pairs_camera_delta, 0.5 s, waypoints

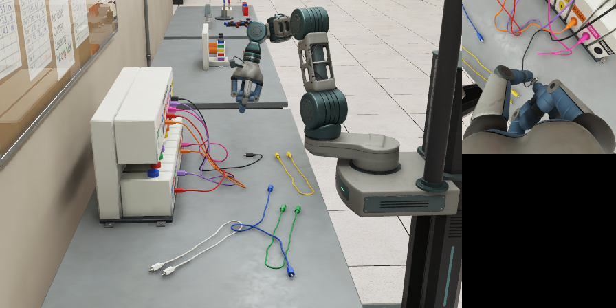R 35 -156 2062, -20 98 3, -12 -5 99, 6, tips 0 -28 157, -23 0 94, 0 -3 147, 16 0 122. Base. Camera 789, -1 -93 -37

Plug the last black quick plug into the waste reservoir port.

position x=+55 y=+114 z=+51 rotation rx=-10.3 ry=+0.3 rz=-6.7 grip=-1 thumb thumb_x=+0 thumb_y=+0 thumb_z=+0 index index_x=-1 index_y=+0 index_z=+4 middle middle_x=+0 middle_y=+0 middle_z=+0 ring ring_x=+8 ring_y=+0 ring_z=-15 | base forward=+0 left=+0 turn_left=+0.0
